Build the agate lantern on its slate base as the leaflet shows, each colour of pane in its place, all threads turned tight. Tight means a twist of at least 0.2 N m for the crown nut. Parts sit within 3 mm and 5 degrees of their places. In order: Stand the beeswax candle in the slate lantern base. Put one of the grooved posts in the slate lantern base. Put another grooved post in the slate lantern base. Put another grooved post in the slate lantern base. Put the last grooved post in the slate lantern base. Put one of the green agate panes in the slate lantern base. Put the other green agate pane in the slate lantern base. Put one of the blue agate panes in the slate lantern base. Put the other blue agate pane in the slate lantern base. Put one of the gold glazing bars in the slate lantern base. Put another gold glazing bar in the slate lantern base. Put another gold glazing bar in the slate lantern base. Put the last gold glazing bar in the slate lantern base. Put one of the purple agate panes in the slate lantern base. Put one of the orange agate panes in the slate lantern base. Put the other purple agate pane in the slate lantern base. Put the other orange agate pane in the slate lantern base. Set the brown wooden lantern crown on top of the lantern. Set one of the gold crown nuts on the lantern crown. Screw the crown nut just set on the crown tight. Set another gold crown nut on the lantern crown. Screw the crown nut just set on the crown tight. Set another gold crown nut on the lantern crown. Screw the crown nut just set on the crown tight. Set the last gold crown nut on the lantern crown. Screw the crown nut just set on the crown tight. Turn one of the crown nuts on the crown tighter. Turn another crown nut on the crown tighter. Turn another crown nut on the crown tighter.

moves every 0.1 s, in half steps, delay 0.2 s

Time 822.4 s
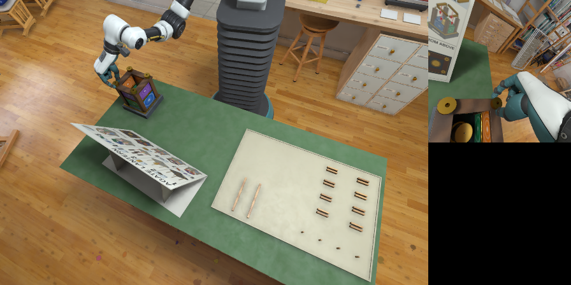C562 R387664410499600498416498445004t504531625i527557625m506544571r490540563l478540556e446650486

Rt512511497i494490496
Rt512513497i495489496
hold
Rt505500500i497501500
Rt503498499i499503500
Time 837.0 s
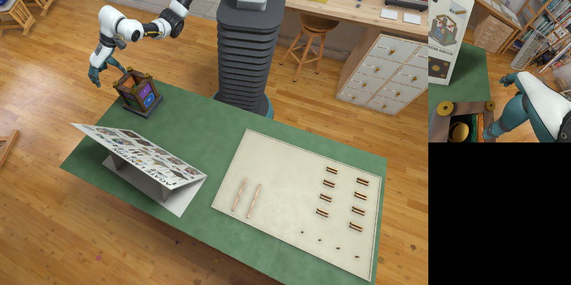C562 R387656410499600499416499445096t515488623i524606624m506606625r490540566l479539560e444647484

R503474503500470500500t500516501i500485501m500488500
R503484503500468500500t500512500i500490500m500488500
R504492501500466500500t500513500i500490500m500488500
R504494501500466500500t500514500i500489500m500488500
R504494501500468500500t500512500i500489500m500488500
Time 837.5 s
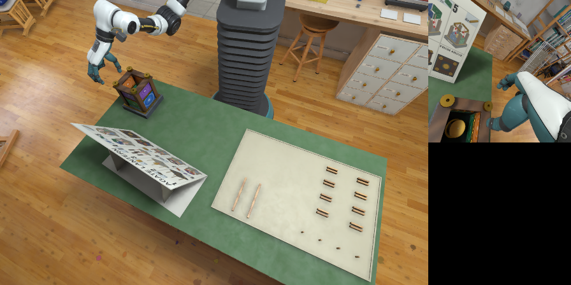C562 R387653410500600499429499430069t515506624i524588626m506592625r490540566l479539560e440645487

R504496501500466500500t500503500i500495500m500488500
R503498503500466500500t500502500i500495500m500495500
R503500503500468500500t500498500i500498500m500498500
R501500502500468500500t500504499i500496499m500499499l500500499
R504502501500466500500t500502500i500499500m500497500l501500500
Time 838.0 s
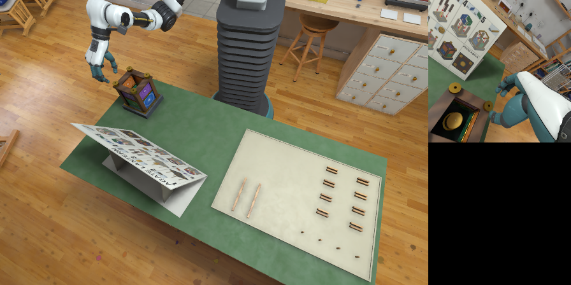C562 R388653410500600499454499411040t515519625i524575626m506574625r490540566l479539560e435643492

R504508501500466500500t500504499i500497499l500500499
R504514501500470500500t500499500i500501500m500501500l500500501
R504526501500478500500t500500501i500501500m500499500
R504538501500488500500t500499500i500501500
R503538503m500499500
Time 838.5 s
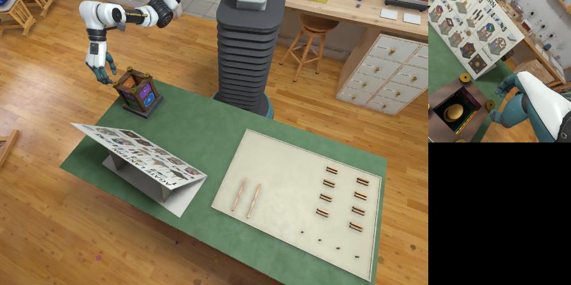C562 R388655410500600500482500402034t515522624i524571625m506572625r490540566l479539559e432640494

R503526503500498500500
R501512502l500500499
hold
hold
R504496501
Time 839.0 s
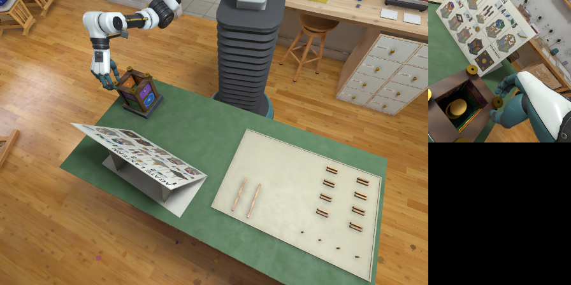C562 R388664410500600500489500401035t515522624i524572625m506572625r490540566l478539560e433642495

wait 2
Rt500504500i500496500m500495500
hold
Rm500495500
Rt500503500i500496500m500495500
Rt500503500m500495500
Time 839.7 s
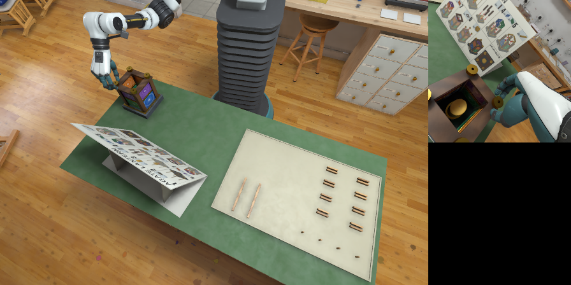C562 R388664410500600500488500401028t515525624i524568625m506568625r490540566l478539559e433642495

Ri500496500m500495500
Rt500503501i500496501m501500500
Rt500503500i500496500
Rt500504500i500495500m500501499
Rt500501499i500498499m500498499
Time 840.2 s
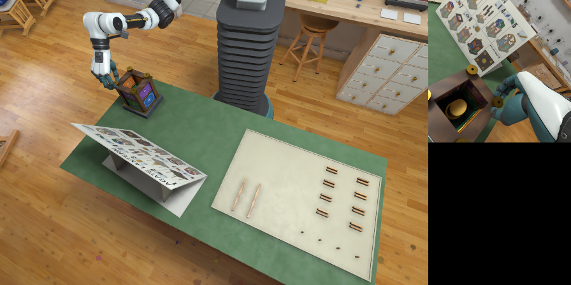C562 R388664410500600500488500401021t515528624i524564626m507565626r490540566l478539559e433642495

R503496503500504500500t501512497i499493498m499492498r500500499l501500499
R501496502500516500500t502524492i498488496m499487495r500500497l501500497
R502496501500530500500t504533487i497483494m499483493
R504496501500536500500t503525491i498487496m499488495r500500497
R504494501499538502500r500500497l501501497
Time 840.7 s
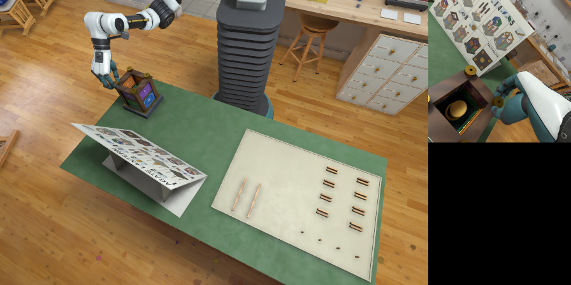C562 R388664410500600500480500402016t515531624i524561625m506563625r490540564l479539558e433643496

R502496501499538502500t506525490i497488495m500487494
R502496501500538500500t507529488i496486494m500486493r500500497
R501494502500538500500t509532486i496484494m500484493r500500497l500500498
R502494501500538500500t509533485i496483493m499483492l500500498
R501496502500538500500t510533485r499501498
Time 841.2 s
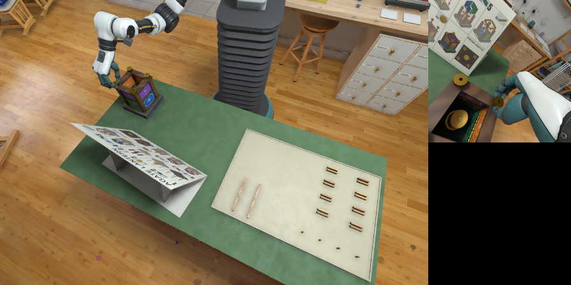C562 R388664410500600500448500414015t511532624i525560625m506563625r491540560l479540554e437647494

R501496502500538500500r499501498l500501499
R501494502501538502500
R501494502501538502500
R499496502502538501500t512533485r500501499l500501499
R499494502500538500500
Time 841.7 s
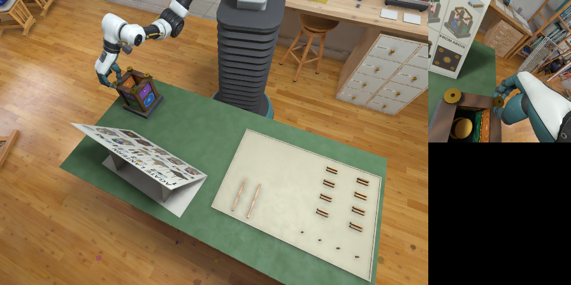C562 R388664410500600500422500437014t510532623i525560625m505563625r490541557l479541552e443650489

R501494502500528500500t514533485r500502499
R501494504500520500500
R501494504502516501500
R501494504502514501500t515533484i496483492
R501494504500514500500
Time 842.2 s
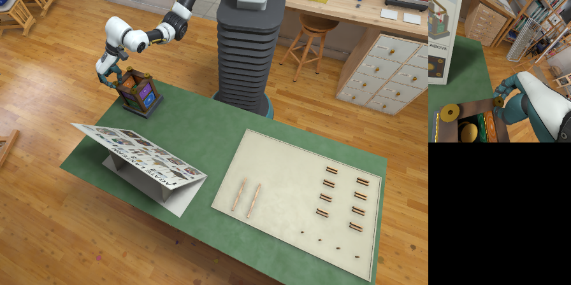C562 R388664410500600499409500458014t510532623i525559625m505563625r490543556l478542551e448650483

R501494504500514500500
R501494502500514500500t516533484i495483492
R501494502500514500500
R501494502500514500500
R501494502502514501500t517533484i494482492
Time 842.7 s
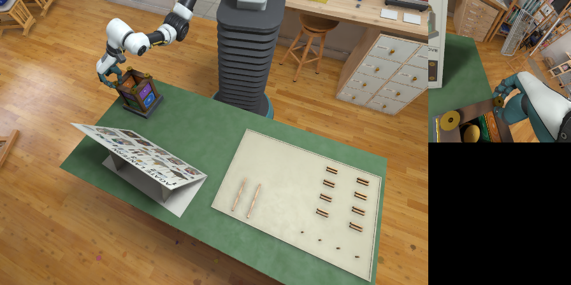C562 R388664410500600499405500469013t510532623i526559625m505563625r490543556l478542551e450649480

R503496503500498500500
Rt518534484
hold
R501496502
hold
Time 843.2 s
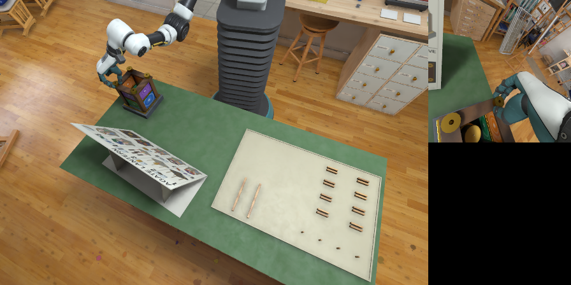C562 R388664410500600499404500471014t512532624i525560625m505563625r490543556l478542551e451649480

Rt514528488i496484493m500486493
Rt506511497i498494498m500494498
Rt500499500i500501500m500501500
Rt500497500i500503500m500503500
Rt501496500i500505500m500505500
Rt503490500i500511500m501511500r500499502l500499501
Rt503490500i500512500m501507500r500498506l501498505
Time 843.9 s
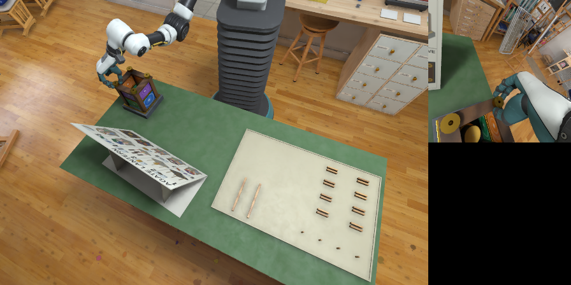C562 R388664410500600499404500471020t511529624i525563625m505565625r490543556l478542551e451649480

Rt503494500i499507500m501503500r500499504l500499504
Rm501499500r500499503l500499503
Rt501501500r500498503l500500502
Ri499499500r500498504
hold
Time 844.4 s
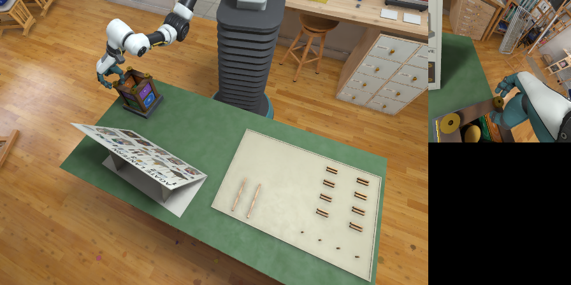C562 R388664410500600500404500472038t515520624i524573625m506572625r490541561l478540555e451649479

Ri500499500r500500502l500500502
hold
Rr500501501
R503492503t500499500r500501501l501499502
R503468503t500504500i500498500m500498500r500501500l501499501
R504440501500498500500t500501500i500499500m500499500r500500501
R515426505500480500500t500503500i500498500m500498500r499500500
